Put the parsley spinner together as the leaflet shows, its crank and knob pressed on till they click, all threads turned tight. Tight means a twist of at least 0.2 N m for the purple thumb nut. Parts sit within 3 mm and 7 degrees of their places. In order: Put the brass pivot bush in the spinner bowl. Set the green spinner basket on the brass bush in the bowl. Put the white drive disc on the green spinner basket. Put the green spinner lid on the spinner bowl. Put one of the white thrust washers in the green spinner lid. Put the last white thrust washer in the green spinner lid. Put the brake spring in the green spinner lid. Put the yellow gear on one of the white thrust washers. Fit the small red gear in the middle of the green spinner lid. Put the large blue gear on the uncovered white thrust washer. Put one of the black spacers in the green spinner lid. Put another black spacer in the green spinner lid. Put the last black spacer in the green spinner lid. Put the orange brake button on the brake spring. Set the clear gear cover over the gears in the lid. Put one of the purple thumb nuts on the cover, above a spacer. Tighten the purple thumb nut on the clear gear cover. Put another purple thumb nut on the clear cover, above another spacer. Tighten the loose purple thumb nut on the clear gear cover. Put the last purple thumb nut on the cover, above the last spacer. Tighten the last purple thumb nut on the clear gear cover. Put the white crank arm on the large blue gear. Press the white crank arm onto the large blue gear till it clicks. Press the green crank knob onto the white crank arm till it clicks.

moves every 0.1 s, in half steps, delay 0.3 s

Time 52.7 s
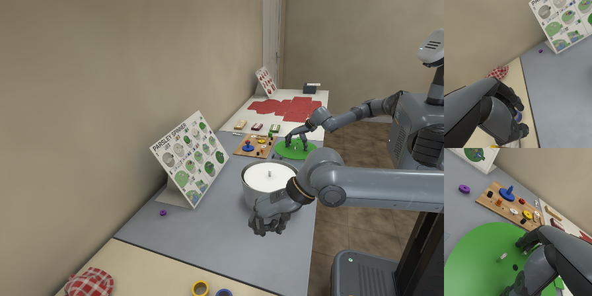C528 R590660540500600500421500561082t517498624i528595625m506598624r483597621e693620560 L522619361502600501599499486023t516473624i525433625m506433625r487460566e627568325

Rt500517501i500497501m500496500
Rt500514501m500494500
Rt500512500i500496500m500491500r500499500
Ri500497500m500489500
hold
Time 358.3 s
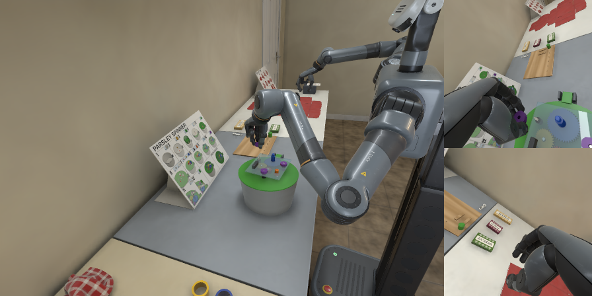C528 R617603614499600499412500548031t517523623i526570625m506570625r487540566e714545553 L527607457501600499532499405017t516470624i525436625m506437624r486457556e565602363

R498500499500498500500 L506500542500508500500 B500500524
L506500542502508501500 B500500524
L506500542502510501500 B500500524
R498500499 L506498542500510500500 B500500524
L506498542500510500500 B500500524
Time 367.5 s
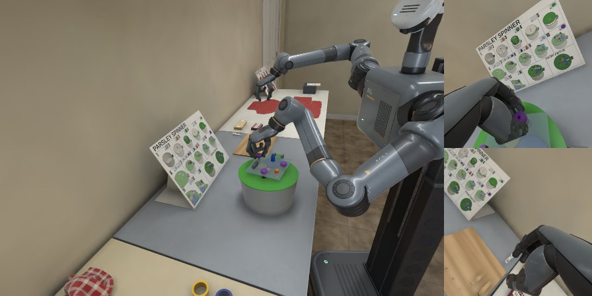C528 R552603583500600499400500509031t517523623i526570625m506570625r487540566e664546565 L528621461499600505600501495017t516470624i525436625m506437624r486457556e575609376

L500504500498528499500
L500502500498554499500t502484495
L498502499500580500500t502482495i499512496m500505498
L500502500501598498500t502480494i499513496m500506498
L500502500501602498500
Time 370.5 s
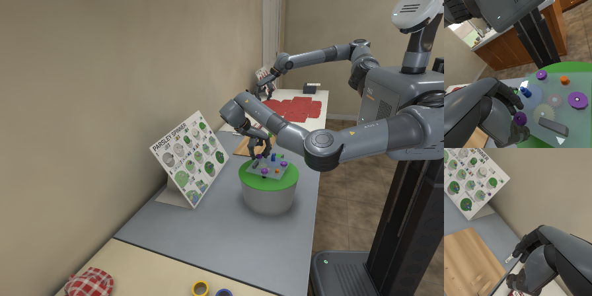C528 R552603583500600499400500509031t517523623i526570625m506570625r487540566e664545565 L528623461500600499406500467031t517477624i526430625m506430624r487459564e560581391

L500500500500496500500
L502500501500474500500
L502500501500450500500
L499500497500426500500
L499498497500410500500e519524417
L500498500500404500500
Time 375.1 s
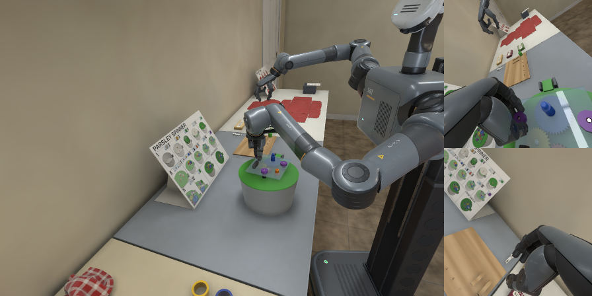C528 R552603583500600499400500509031t517523623i526570625m506570625r487540566e664546565 L528623461501600499495499400016t517470623i525438624m506437623r487458557e568588362

L504498502498596499500
L502498501498584499500
L502498501498566499500t501486496i500506498m500506498r500499500
L504498502497536501500t500495499i500502499m500502499r500499500
L504498502499512502500t500501500i500499500m500499500r500501500
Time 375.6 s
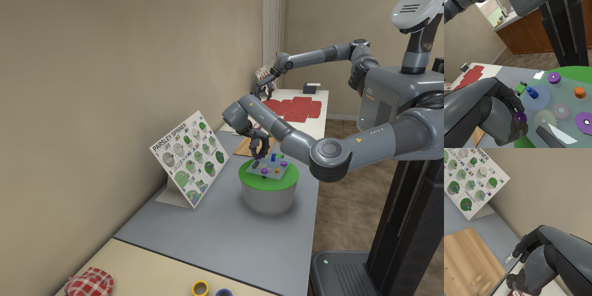C528 R552603583500600499400500509031t517523623i526570625m506570625r487540566e664546565 L528623461500600499416500446016t517470623i525438624m506437624r487458557e561583382

Li500499500m500498500r500501500
Lt499501500i500498500m500498500
Lt499501500i500497500m500497500
Lt500502499i500497500m500497500
Lt500502499
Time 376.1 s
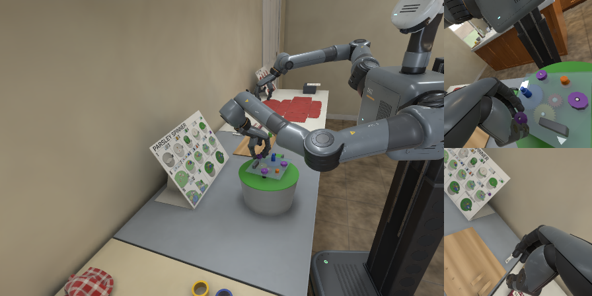C528 R552603583500600499400500509031t517523623i526570625m506570625r487540566e664546565 L528623461500600500406500467021t517473623i525436624m506436624r487458557e560581390

Li500499500
L499500497i500499500
Li500498500m500499500r500501503
Lt500500501m500498501r500501505
Li500498501r500501505
Lt500500501r500501506
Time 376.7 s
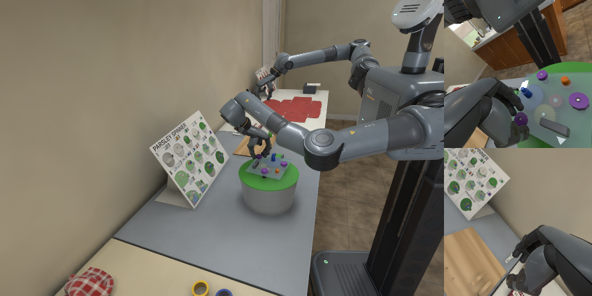C528 R552603583500600499400500509031t517523623i526570625m506570625r487540566e664546565 L528623461500600499406499467027t517476622i525433624m506432624r487458557e560581390

Lr500500505
L501500498498496499500r500500504
L501500498498474499500
L502500501500450500500e504510451
L500500500500426500500t500501500
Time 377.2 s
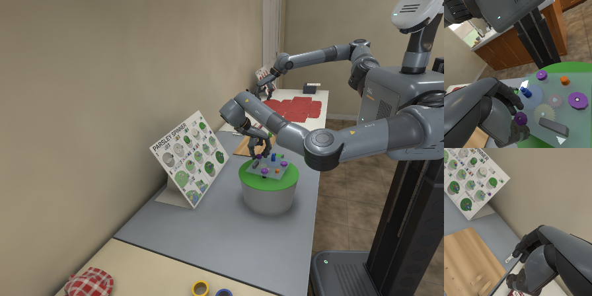C528 R552603583500600499400500509031t517523623i526570625m506570625r487540566e664546565 L528623461500600499406499466029t517476624i526430625m506431625r487460565e560581390

L500500500500410500500
L500500500502404501500
L502500501502404501500
L501500503502408501500
L499500502502414501500
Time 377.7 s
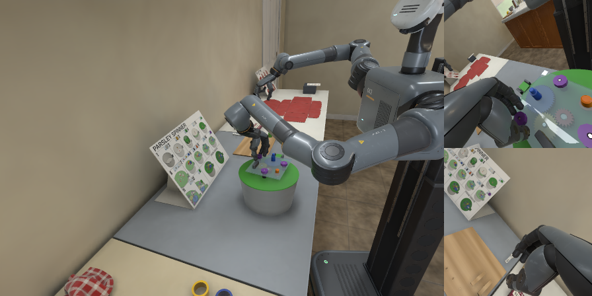C528 R552603583500600499400500509031t517523623i526570625m506570625r487540566e664546565 L528623461501600497436499424030t517477624i526430625m506431625r487460567e562584377

L500500500502420501500
L500500500502424501500
L500500500502424501500
L500500500502422501500
L499500502500418500500
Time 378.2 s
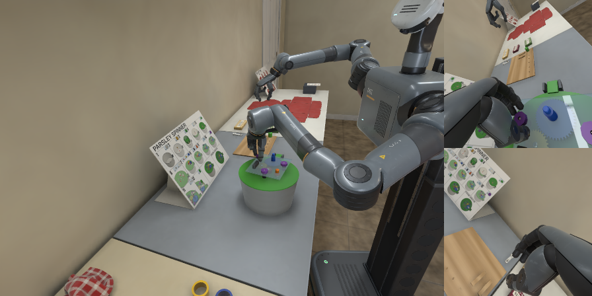C528 R552603583500600499400500509031t517523623i526570625m506570625r487540566e664546565 L528623462502600499506498400030t517477624i526430625m506431625r487460567e569588360

L499502502500412500500
L498502499500406500500
L498500499497406501500
L498500499497418501500
L500500500497438501500e488508552
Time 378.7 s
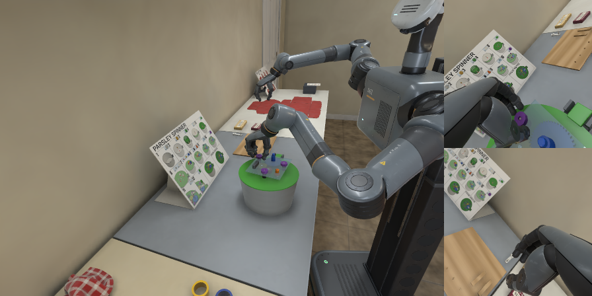C528 R552603583500600499400500509031t517523623i526570625m506570625r487540566e664546565 L528623462502600501578499438030t517477624i526430625m506431625r487460567e571594361

L500500500497464501500
hold
L501500498500498500500
L501500498t500497500i500504500m500503500
Lt500495500i499506500m500505500
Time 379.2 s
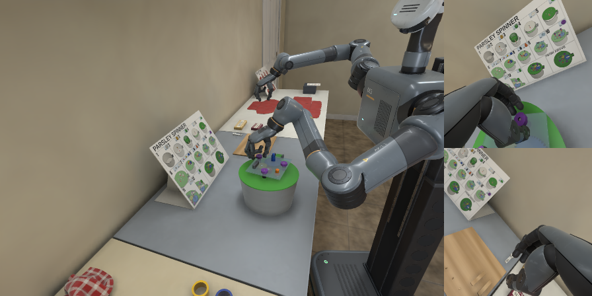C528 R552603584500600499400500509031t517523623i526570625m506570625r487540566e664545565 L528623462501600502600499498030t517477624i526430625m506431625r487460567e569598373

L500500500498500499500t500495500i499506500m500505500
Lt500499500i500502500m500501500
Lt500495499i500502499m500501499r500500499
Lt501489497i500505498m500504498r500500497
L500500500500504500500t501491498i500504499m500503499
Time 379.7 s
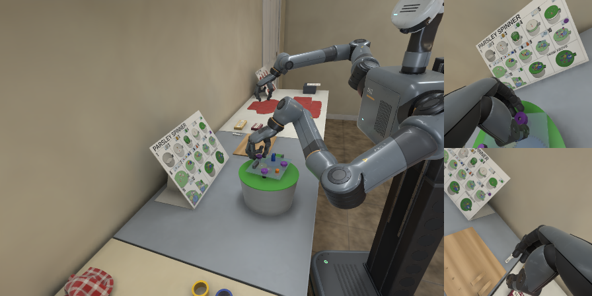C528 R552603583500600499400500509031t517523623i526570625m506570625r487540566e664545565 L528623462501600502600499499023t517474624i525435625m506434625r487460567e569598374

L500500500500526500500t501491498i500505499m500503499r500500497
L500500500500550500500t501491498i499506499r500500497
L500500500500574500500t501488497i499508498m500503499r500500497
L500500500501590498500t501487496m500504498r500500497e512474438
L502500501503594499500t502484496i499509497m500505499r500500497
L502500501503592499500t502483495i499510496m500506498
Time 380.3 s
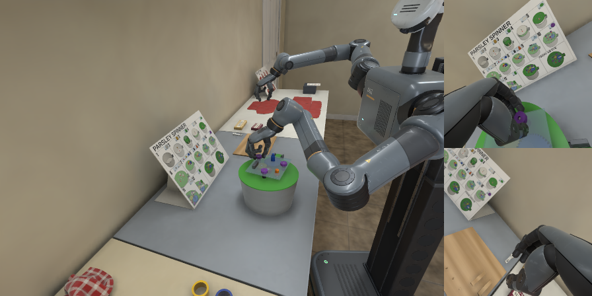C528 R552603583500600499400500509031t517523623i526570625m506570625r487540566e664545565 L528623462501600500598499480018t517472623i525436625m506438623r487460562e569597369

L502500501500584500500t502481494i499511496r500499498
L501500503500580500500m500506497
L502500501501578498500r500499499
L502498501501576498500r500499499
L502498501500578500500
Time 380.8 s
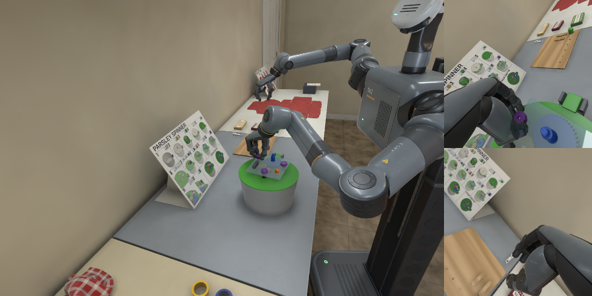C528 R552603583500600499400500509031t517523623i526570625m506570625r487540566e664545565 L528623462501600499551499414017t517471623i525437624m506439623r487459558e571590358

L502500501500582500500
L502500501500588500500
L502500501500594500500
L502500501498596499500
L503498499498596499500
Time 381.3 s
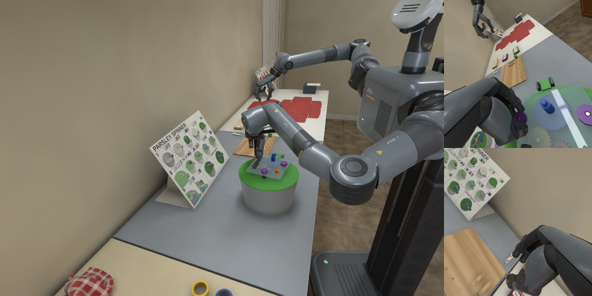C528 R552603583500600499400500509031t517523623i526570625m506570625r487540566e664545565 L528623461501600499479499402016t516471623i525437624m506439623r487458557e566585364

L503498499498584499500
L503500499498564499500t502486496i499509498m500504499
L503498499498536499500t501495499i500503499m500501499
Lt500501500i500499500m500499500
L503500499499502502500
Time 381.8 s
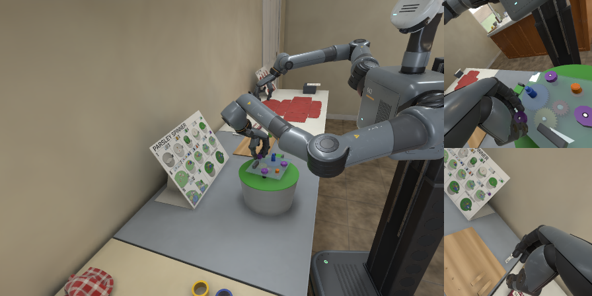C528 R552603584500600499400500509031t517523623i526570625m506570625r487540566e664545565 L528623461501600499413500452016t516471623i525437624m506439623r487458557e560581386

Lt500501500i500498500m500498500
Lt500501500i500497500m500497500
Lt500503500i500496500m500496500
hold
hold
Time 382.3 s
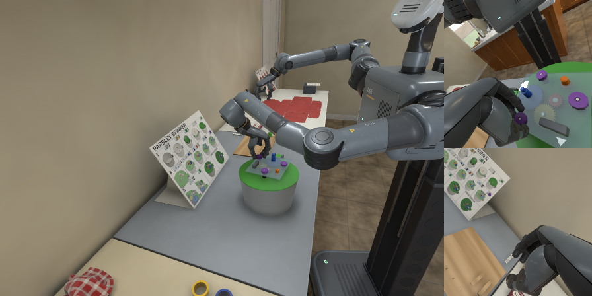C528 R552603583500600499400500509031t517523623i526570625m506570625r487540566e664545565 L528623461500600499406500467021t517474624i525435625m506437623r487458557e560579390

Li500499500m500498501r500501504
Li500499500m500497501r500501505
Li500499500r500501505
Lr500501505
Lr500501505
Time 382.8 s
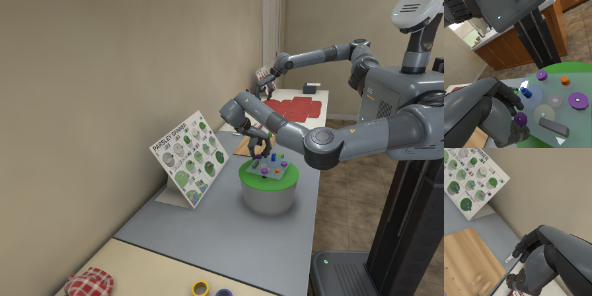C528 R552603583500600499400500509031t517523623i526570625m506570625r487540566e664545565 L529623461500600499406500466028t517476623i525431625m506433623r487458558e560579390

hold
L500500500500496500500
L500500500500474500500
L500500500500446500500e506512446
L501500498500418500500
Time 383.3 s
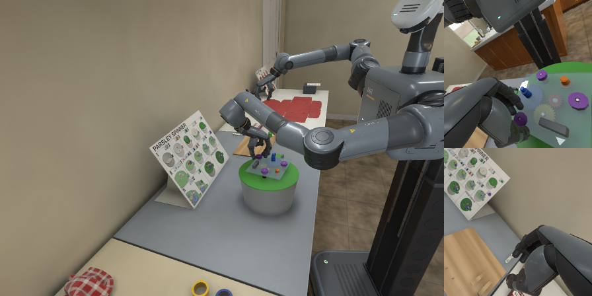C528 R552603583500600499400500509031t517523623i526570625m506570625r487540566e664545565 L529623461500600499406500466030t516477623i526430625m506431624r487460566e560579390

L501500498500402500500
L501500498502396501500m500499501
L500498500502398501500e530510413
L499498502502406501500
L501500503502412501500
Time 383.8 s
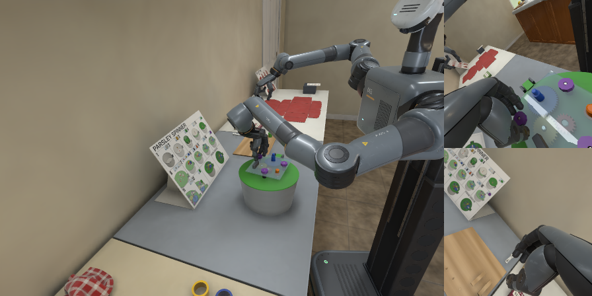C528 R552603583500600499400500509031t517523623i526570625m506570625r487540566e664545565 L528623462501600498439499421030t516477623i526430625m506431624r487460567e562583375

L502500501502416501500
L500500500502418501500
L499500502502418501500
L500502500500414500500
L500502500500408500500
